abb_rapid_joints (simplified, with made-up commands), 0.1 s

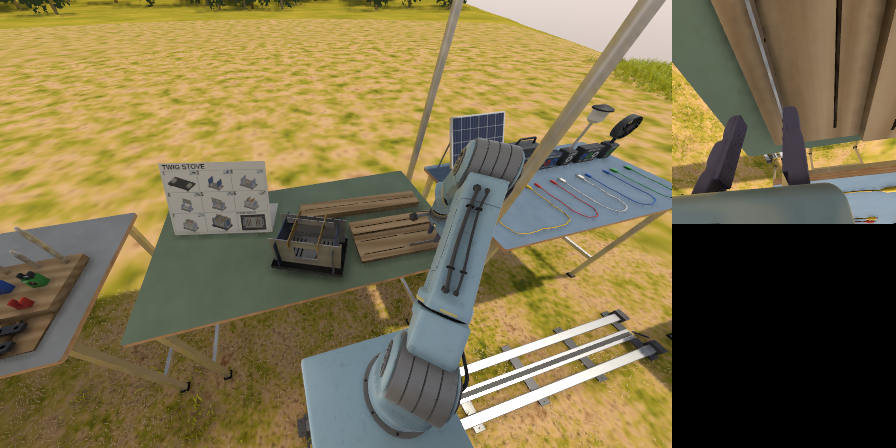R joints 41 50 3 93 -16 44 45, 496 -356 74, 0 0 -100, 100 -4 0, 36. Torso joints 573. Base. Camera 18 164 742, 67 -18 -72, -26 -97 0
MoveAbsJ [41.1,49.6,3.1,92.7,-15.7,43.9,45.1], v10, fine, tool0;
g_MoveTo 36.0;
Set_torso [573.5];
Set_base [0.0,0.0,0.0];

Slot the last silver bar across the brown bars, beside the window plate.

MoveAbsJ [40.8,49.9,2.8,92.7,-15.7,43.3,45.4], v40, fine, tool0;
Set_base [0.0,-0.1,0.0];
